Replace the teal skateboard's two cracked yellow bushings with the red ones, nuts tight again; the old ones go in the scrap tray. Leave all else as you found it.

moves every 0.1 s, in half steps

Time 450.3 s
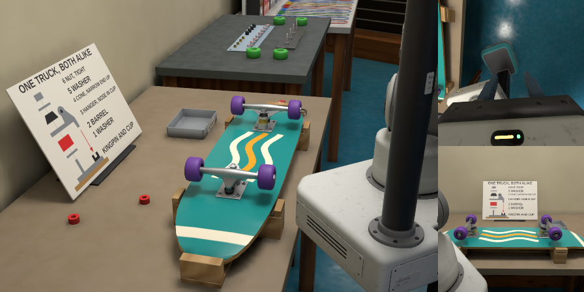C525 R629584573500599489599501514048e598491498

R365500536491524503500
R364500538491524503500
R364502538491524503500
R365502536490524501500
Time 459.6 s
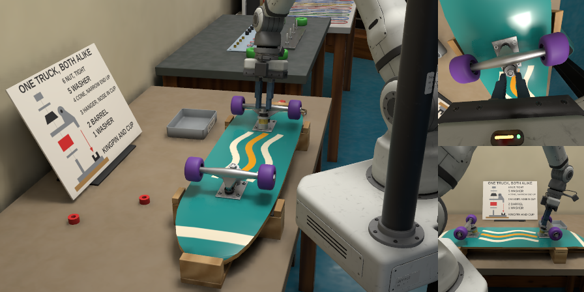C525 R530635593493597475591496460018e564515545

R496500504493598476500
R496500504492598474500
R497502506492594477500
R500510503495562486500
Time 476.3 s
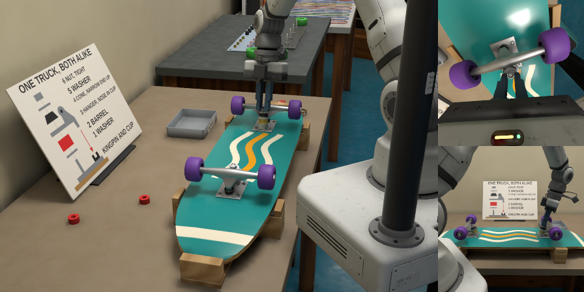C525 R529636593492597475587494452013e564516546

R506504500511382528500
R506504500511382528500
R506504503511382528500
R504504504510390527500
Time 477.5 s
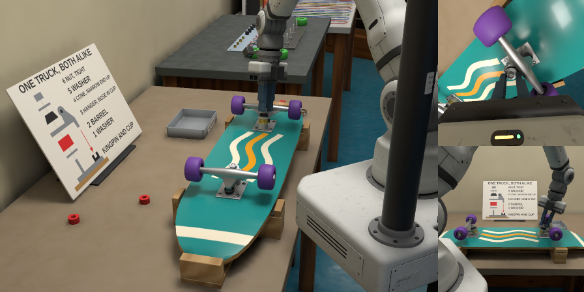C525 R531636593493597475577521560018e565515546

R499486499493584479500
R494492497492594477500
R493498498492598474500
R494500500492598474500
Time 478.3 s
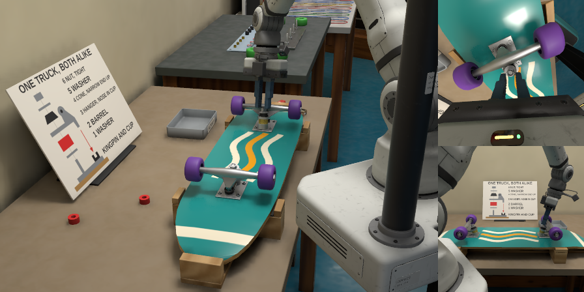C525 R529634593493597476578490438018e564515545

R497500506490598476500
R497502506492594477500
R499510501496562484500
R501514499500524494492
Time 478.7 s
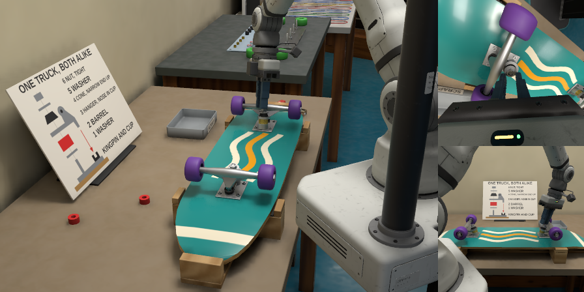C525 R528635594493597475526478406018e563516546

R503512497
R501506499500500500500
R501504499500500500495
R501504499501492501500
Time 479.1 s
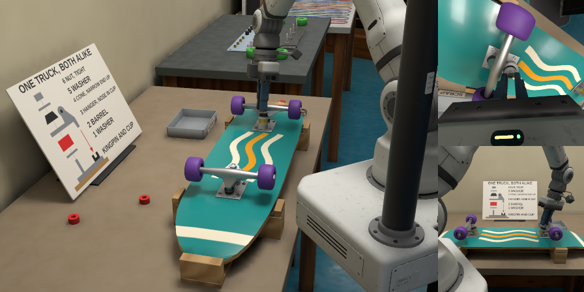C525 R529636594493597475524478406013e563516546

R503504497503454511500
R504504496507412521500
R504504496510388527500
R506504497510382527500
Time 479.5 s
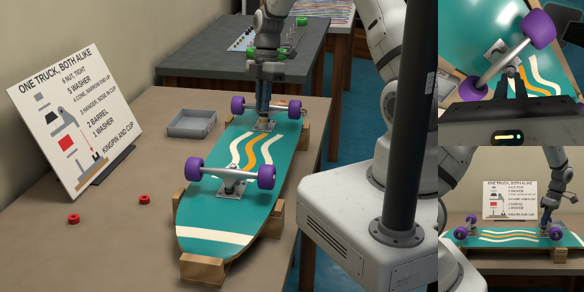C525 R529636593492597476568487428013e564516546

R506504497508382528500
R507504499510382530500
R506504500510382530500
R506504500511382528500
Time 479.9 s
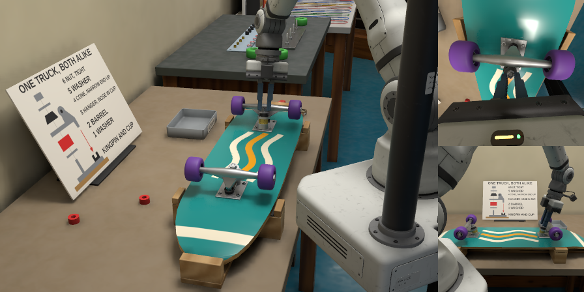C525 R530636593492596475600508500013e564515546

R506504503511382528500
R504506504510390527500
R503504503505426517500
R500504503504468507510
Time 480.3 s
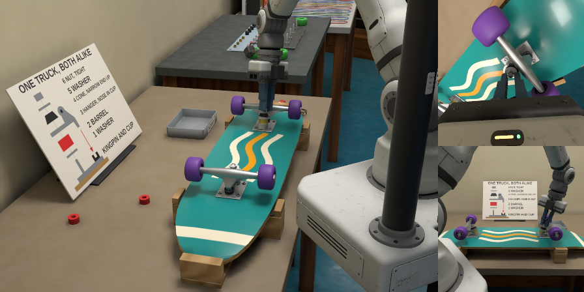C525 R531636593493596475573523564013e565516546

R499504501501492501505
hold
hold
R500500500501506499500
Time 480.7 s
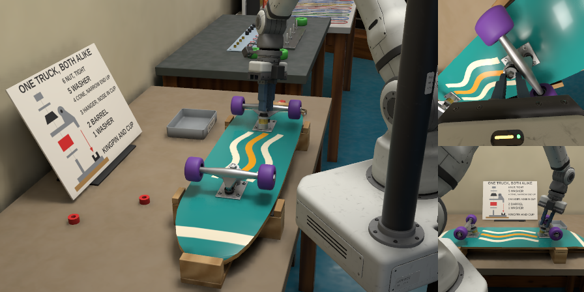C525 R531636593493596475571523566018e564516546

R500492500499532493500
R500484500496562484500
R499486499493584479500
R496494496493594476500
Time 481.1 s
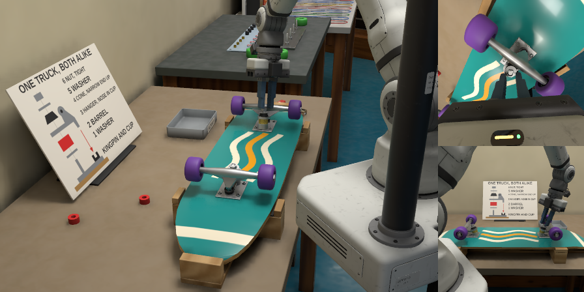C525 R531634593493597475592516536018e565515545

R493498498492598474500
R494498500490598476500
R494500500492598477500
R494500503493600476500
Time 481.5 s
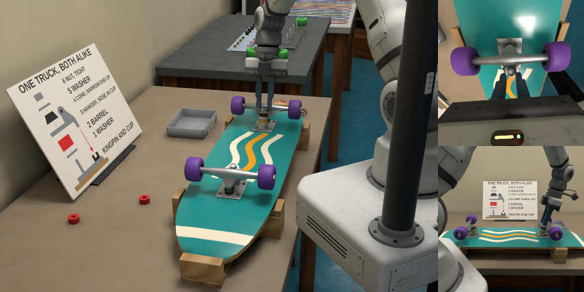C525 R530634593493597475595499468018e564515545

R494500503492600474500
R496500504492600474500
R497502506492600474500
R497502506493592479500
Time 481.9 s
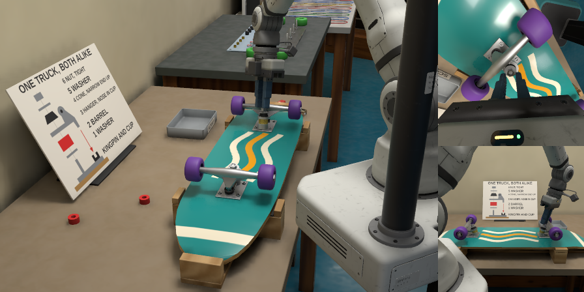C525 R529634594493597475550482416018e564515545

R499508501495560486500
R501514499
R503512497
R501508499
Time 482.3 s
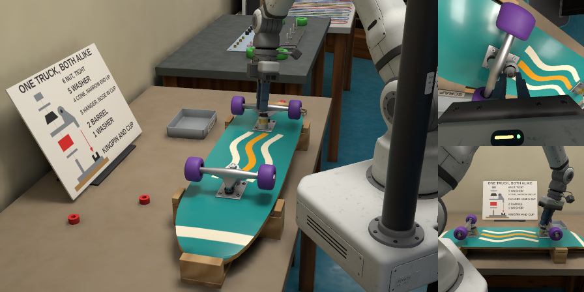C525 R529636594493596475525477406018e563516546

R503504500500500500500
R500502500
hold
R500500500500500500492
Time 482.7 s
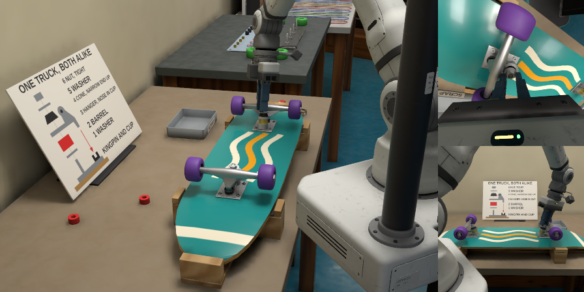C525 R529636594493596475525477406018e563516546

hold
hold
hold
R501500499501496501500
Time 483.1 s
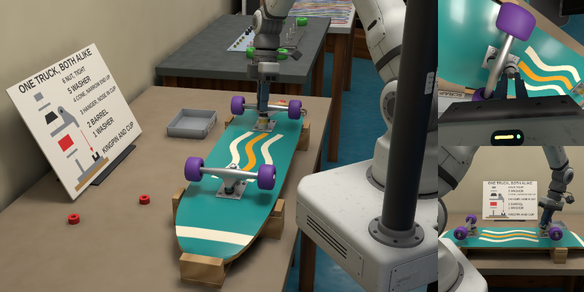C525 R529636594493596475525477406013e563516546

R501500499504462510500
R503500497507420518496
R504500496508392526504
R506500497511386528500
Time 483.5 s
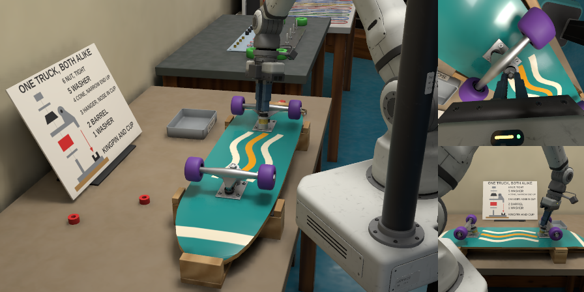C525 R529636593493597475558484420013e563516546

R506500497510386530500
R507500499511384528500
R506500500510384527500
R506502500511384528500
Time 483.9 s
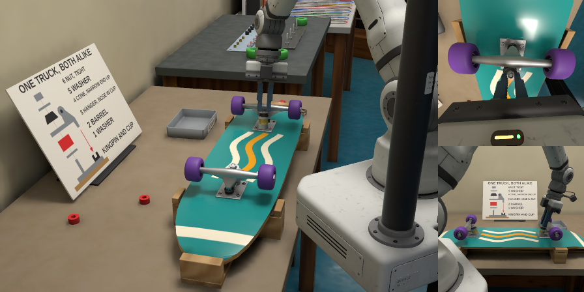C525 R530636593493597475600507497013e564515546

R506502503511384528500
R506502503510388527500
R503502503507420518500
R501500501503464509510
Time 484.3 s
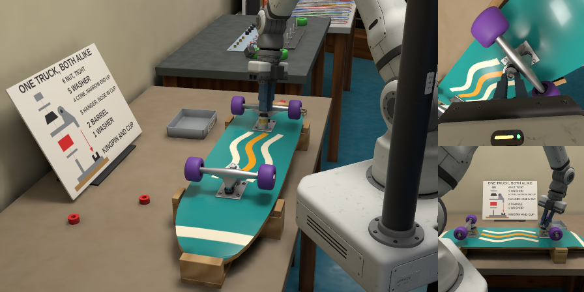C525 R531636593493596475574522564013e565516546

R500500500501492501505
hold
hold
R500500500501502499500
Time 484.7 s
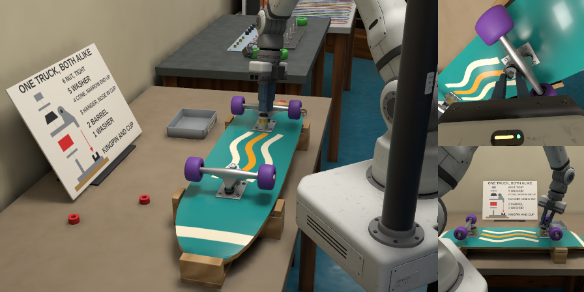C525 R531636593493597475571523567018e565516546

R500494500499526493500
R500484500495556486500
R499484499495582480500
R496492499492594477500
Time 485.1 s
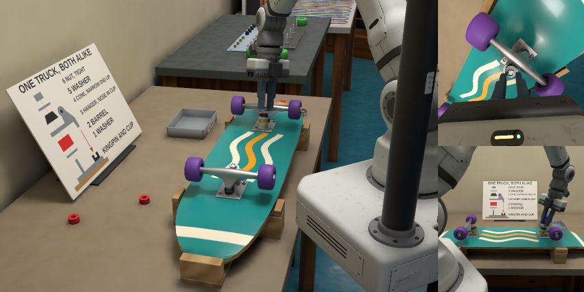C525 R531634593493597475591517539018e565514545

R494498497492598474500
R494500500492598474500
R493500501493598476500
R494500503493600476500
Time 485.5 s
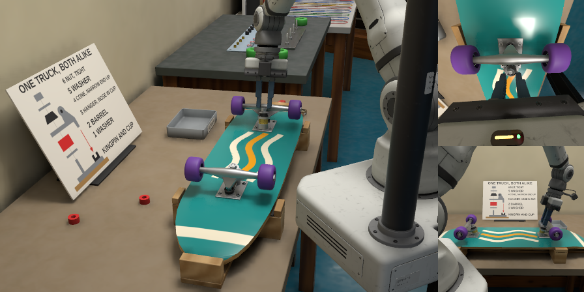C525 R530634593493597475596499472018e564515545

R494500503493600476500
R496500504490600476500
R496500504492600477500
R497502506493596476500
